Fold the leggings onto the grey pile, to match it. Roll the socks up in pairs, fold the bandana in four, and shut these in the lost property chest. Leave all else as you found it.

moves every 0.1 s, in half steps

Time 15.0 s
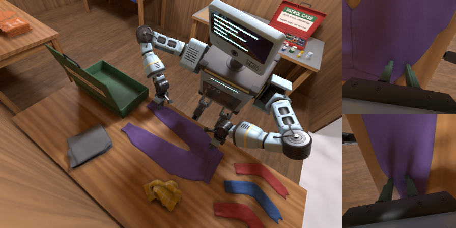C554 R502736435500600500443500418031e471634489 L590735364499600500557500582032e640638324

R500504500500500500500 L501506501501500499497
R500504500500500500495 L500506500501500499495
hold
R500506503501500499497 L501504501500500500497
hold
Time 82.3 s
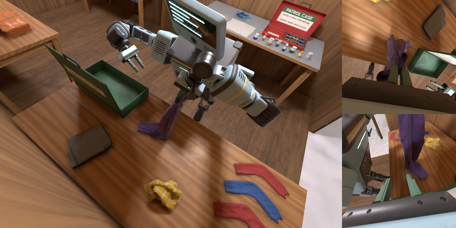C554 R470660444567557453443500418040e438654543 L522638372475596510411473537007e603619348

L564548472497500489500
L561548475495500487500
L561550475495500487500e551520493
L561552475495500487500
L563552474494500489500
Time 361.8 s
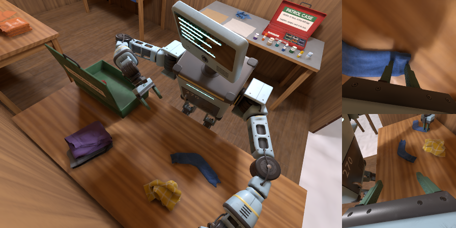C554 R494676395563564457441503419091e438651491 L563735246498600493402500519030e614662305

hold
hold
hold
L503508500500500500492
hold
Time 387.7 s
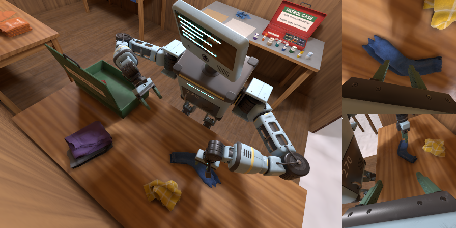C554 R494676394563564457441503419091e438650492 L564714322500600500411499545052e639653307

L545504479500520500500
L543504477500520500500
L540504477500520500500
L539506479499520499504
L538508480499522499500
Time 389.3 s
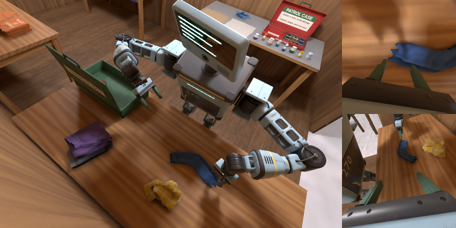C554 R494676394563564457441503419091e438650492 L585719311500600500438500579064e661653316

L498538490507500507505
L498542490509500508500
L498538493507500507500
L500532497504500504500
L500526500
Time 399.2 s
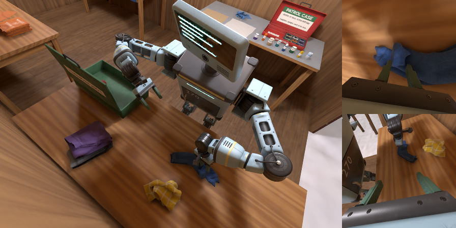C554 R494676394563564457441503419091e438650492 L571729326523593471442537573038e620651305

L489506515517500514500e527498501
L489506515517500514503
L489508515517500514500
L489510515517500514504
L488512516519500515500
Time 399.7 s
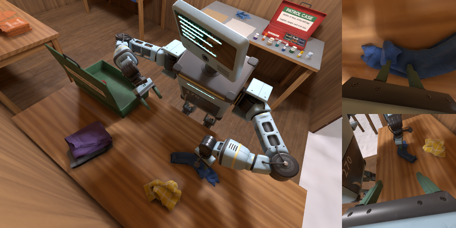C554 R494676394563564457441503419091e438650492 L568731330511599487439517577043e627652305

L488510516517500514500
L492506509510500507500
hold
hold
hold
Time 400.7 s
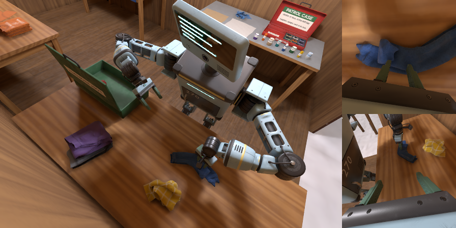C554 R494676394563564457441503419091e438650492 L567727331504600495437506578043e633652306

L524496471506498505503
L546498450507498507500e581492521
L561498434506498505500
L567500426506496505500
L567500428507496504505
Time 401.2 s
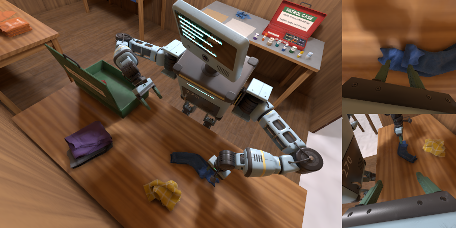C554 R494676394563564457441503419091e438650492 L581727316498600501435498576050e654651312

L553500443507498504500
L535500459506498505500
L518504478
L505510494
L499518501
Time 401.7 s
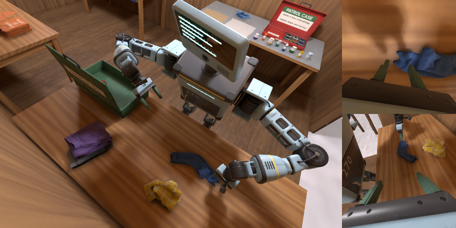C554 R494676394563564457441503419091e438650492 L588728309495600505434493575051e664652318

L499524501
L500528500
L500528500
L500518500
hold
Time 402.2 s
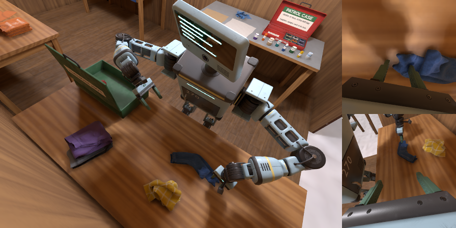C554 R494676394563564457441503419091e438650492 L588734309496600505434494575051e662654317

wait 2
L500502500
L500504500
L500504500
L500504500
L500504500
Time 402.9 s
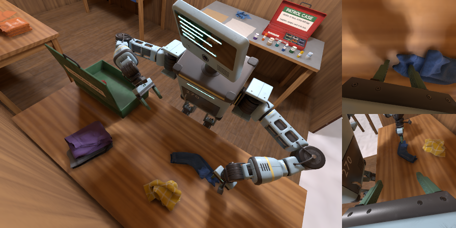C554 R494676394563564457441503419091e438650492 L588735309496600505434494575051e662654317

L500504500
L499504501
L499506501
hold
hold
L500504503503500500493
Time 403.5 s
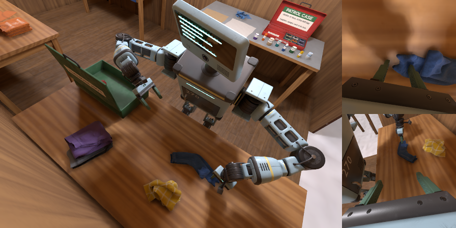C554 R494676394563564457441503419091e438650492 L588735309496600504434494575051e662655316

L499504504
L496504507504502501488
L493504510
L492502509504500504493
L490502510504500504500
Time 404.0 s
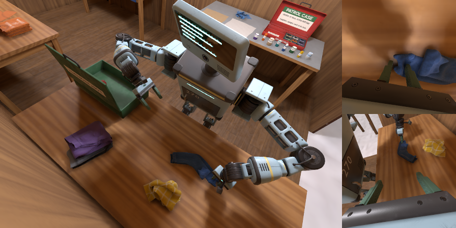C554 R494676394563564457441503419091e438650492 L587735310495600506434493575033e662655316

L493502510504500504493
L493504510506502503500
L493502507506500503494
L493502507506500505500
L493502507507500507493
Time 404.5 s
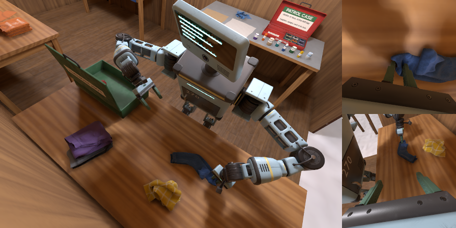C554 R494676394563564457441503419091e438650492 L586735311493599509434488575021e662655316

L495502509507502507500
L493502507510502510494
L492502509515500511500
L496502504513500509495
L497502503
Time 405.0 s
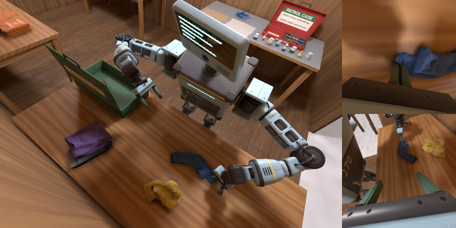C554 R494676394563564457441503419091e438650492 L584735313485597518436477573004e664656318

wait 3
L499504501
hold
hold
L497494503496500496500
L496484504488500492500
L494478503484498488500
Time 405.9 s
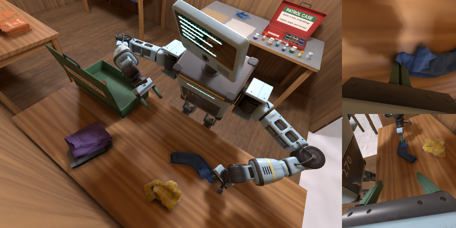C554 R494676394563564457441503419091e438650492 L584733313487598515436480574004e663655317

L494480503484498488500
L493482504481500485500
L490482507480500484500
L489482509478500482500
L488482510480500481500
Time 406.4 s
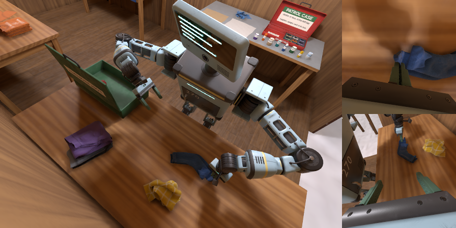C554 R494676394563564457441503419091e438650492 L582728315501600498434503575004e656653313

L486488512480500481500
L486492512478500482500
L486496512477500481500e428490477
L486498515478500480500
L484500515480500481500
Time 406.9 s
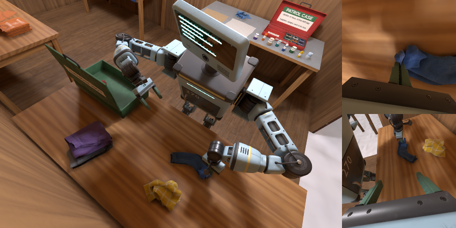C554 R494676394563564457441503419091e438650492 L578726318519596478437529572003e638651307

L484502515480500481500
L485500513478502482500
L486500512478502482500
L488504513480500484500
L488506513482500484500e419496504
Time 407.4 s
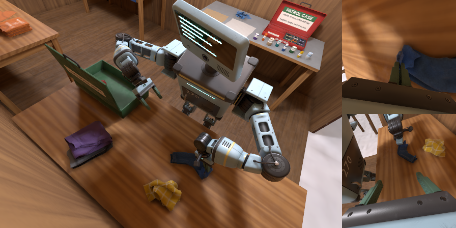C554 R494676394563564457441503419091e438650492 L574726322534585460444552564003e617654305

L489508512482500484500e417484507
L489508509481500485500e418482511
L492510509483500486500e420488518
L492510509484500485500e433498516
L496506504490500490500
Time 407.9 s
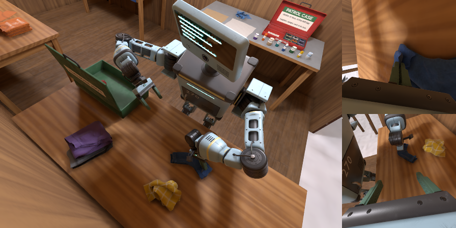C554 R494676394563564457441503419091e438650492 L571729325545572448452569554003e596651308

L499504501
hold
hold
L496500504
L493500507
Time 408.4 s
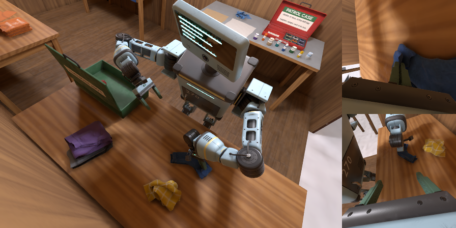C554 R494676394563564457441503419091e438650492 L571729325546571447453570553003e594652308

L492500509e483496506
L493500507e479488508
L493500507501498499500e478486509
L492500509e482490508
Le490494505
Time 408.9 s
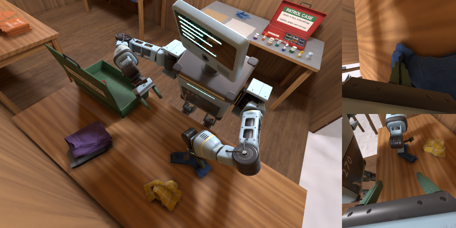C554 R494676394563564457441503419091e438650492 L569729327547571447453570553003e589649310

hold
hold
hold
hold
L505494494504500504511
L510488490509500508525
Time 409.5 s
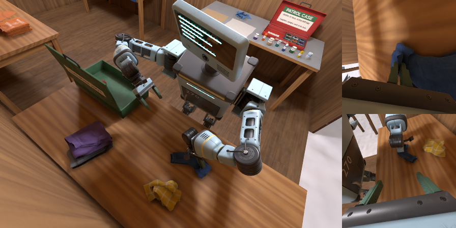C554 R494676394563564457441503419091e438650492 L569729327545573449452568555014e590648310

L510488490510500510500
L505492494512500511510
L499496501513500512500
L495500506515500514503
L492502509517500514500
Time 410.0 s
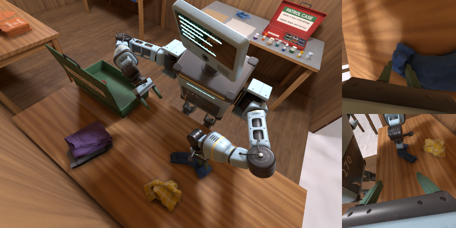C554 R494676394563564457441503419091e438650492 L570727327536583458445555563034e601645307

L489500512517500514504
L488500513516500515500
L489502515516500515500
L491504513517500514500
L492506512517500514500
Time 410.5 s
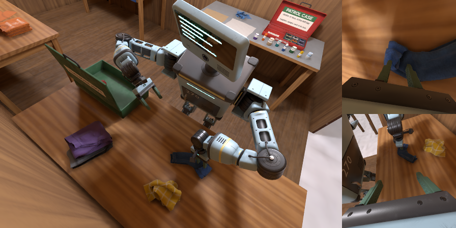C554 R494676394563564457441503419091e438650492 L567728330525593472439537570038e610646305

L490506510516500515500
L490508510516500515503e537504496
L490510510519500515500e534506499
L493510510517500514500e538506497
L493510510516500515500
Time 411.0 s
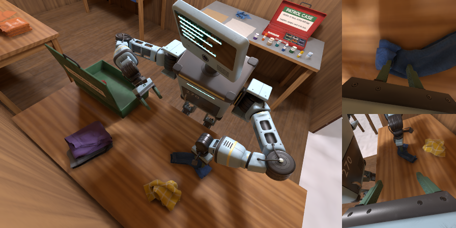C554 R494676394563564457441503419091e438650492 L564730333511598487435517574041e620647305

L493512510516500515500
L495508506
hold
hold
hold
hold
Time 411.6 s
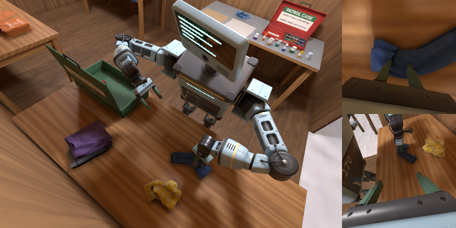C554 R494676394563564457441503419091e438650492 L563731334506600492434510575041e624649305

L500490500503500503500
L499478501506500503500
L499478501507500504500
L500484500506500505507
L508490488509498508500
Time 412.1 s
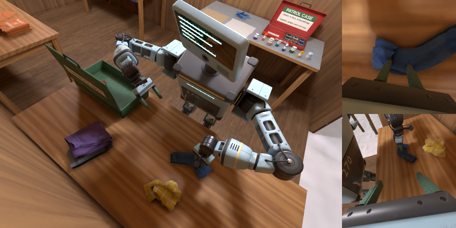C554 R494676394563564457441503419091e438650492 L563727334503600497434504575046e628648305

L519494474512498511509
L531498458515498511500
L538500448515500511506
L534500452513500512500e574500523
L526500467512498511500e557502521
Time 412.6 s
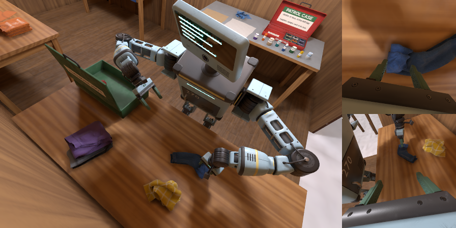C554 R494676394563564457441503419091e438650492 L571726323492599509434488574061e648649310

L514502483507498507500e527504512
L505508494
L501516499
L499520499
L500526500
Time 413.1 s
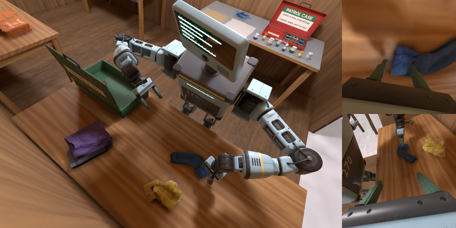C554 R494676394563564457441503419091e438650492 L573729321489599512434484573061e652650311

L500526500
L500516500
L499506501
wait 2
L500500500
L500502500
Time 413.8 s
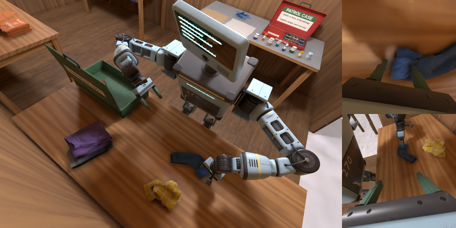C554 R494676394563564457441503419091e438650492 L573733321489599512434484573061e651652311

hold
L500504500
L500504500
L500504500
L500504500
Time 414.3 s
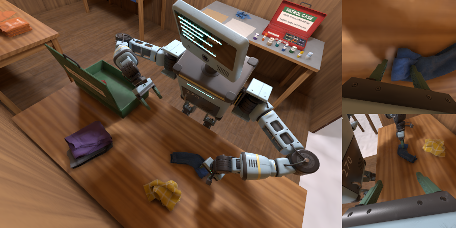C554 R494676394563564457441503419091e438650492 L573734321489599512434484573061e650652311

L499504501
hold
hold
L499504501501500499494
L497504503503502500500
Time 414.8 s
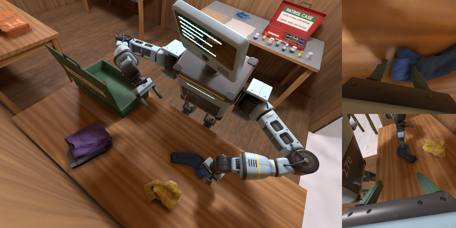C554 R494676394563564457441503419091e438650492 L573734321490599511433485573060e650652310

L496504504503502503490
L495502506504500504500
L495502506504500504494
L495502506504500504500
L495502506504500504495
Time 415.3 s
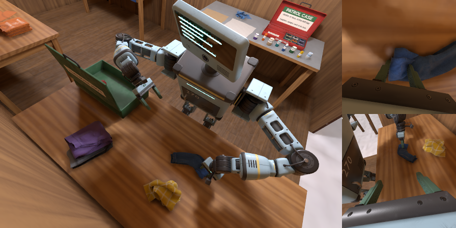C554 R494676394563564457441503419091e438650492 L572734322488598514434482573045e650653311

L495502506506500505500
L495502506506500505494
L495504506506500505500
L496502504506500505494
L495502506507502507500
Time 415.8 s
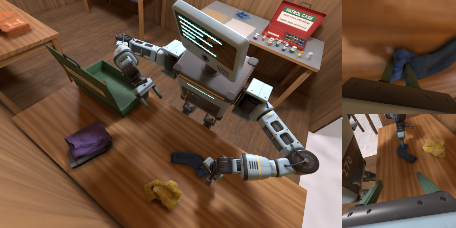C554 R494676394563564457441503419091e438650492 L571734324484597518435476572029e651653311

L495502506509500508495
L495502506512500508500
L495500506512500508494
L493502507513500512500
L495500506515500514494
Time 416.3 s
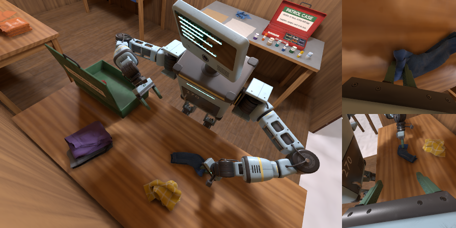C554 R494676394563564457441503419091e438650492 L569734325476593527437464569019e654655312

L496502504519500518500
L496500504520500519493
L497502503513500512493
hold
hold
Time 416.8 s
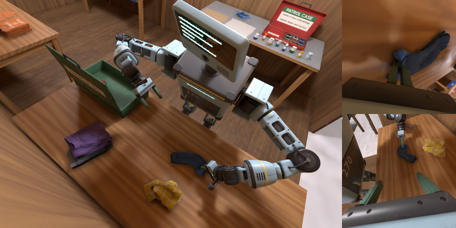C554 R494676394563564457441503419091e438650492 L569733326466586538443449564009e658657314

hold
hold
hold
L499502501
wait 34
L499504501
hold
L499502501
hold
hold
hold
hold
hold
hold
hold
hold
hold
L499498501493498490500
L497496503485496481500
L497492503482494478500
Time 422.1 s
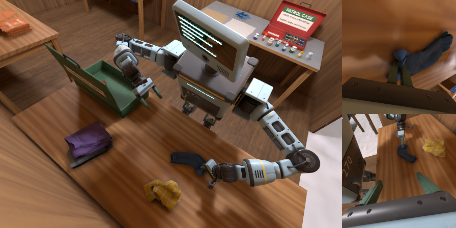C554 R494676394563564457441503419091e438650492 L568733326471590533439456566009e656656313

L497492503481494477500
L496492504479494478500
L496492504479494478500
L495492506481494477500
L493492507481496477500e441476481
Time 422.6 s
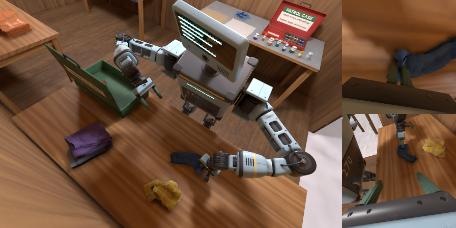C554 R494676394563564457441503419091e438650491 L567731327490598515428482567009e645652309

L493494507481496477500
L493494507479494478500
L493496510481494477500
L493494510481494477500
L493496510481494477500
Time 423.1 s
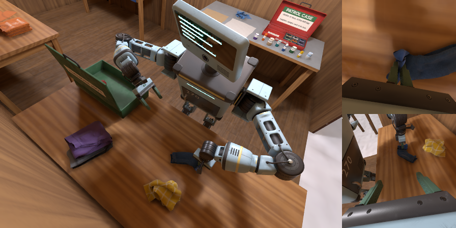C554 R494676394563564457441503419091e438650492 L566729330511599498424510564008e627648305

L492498512481496477500
L492498512481496477500
L492498509481494477500
L493500507481494477500
L495500509479494478500e425494512
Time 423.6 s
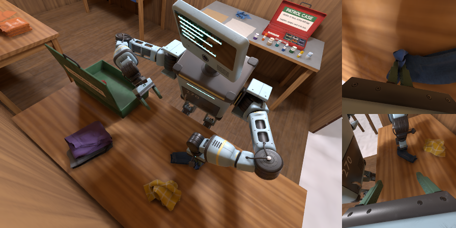C554 R494676394563564457441503419091e438650492 L563729332532593482426537556008e606647306

L495500509479494478500
L495500506482494478500
L496502504482494478500
L497502503481496477500
L497502503481496477500
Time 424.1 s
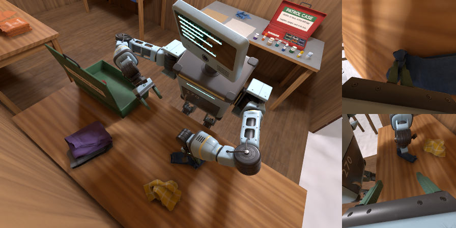C554 R494676394563564457441503419091e438650491 L562729334552580469433560544008e588649311

L499502504481494479500
L499502501488496486500
hold
L501500499500500500500
hold
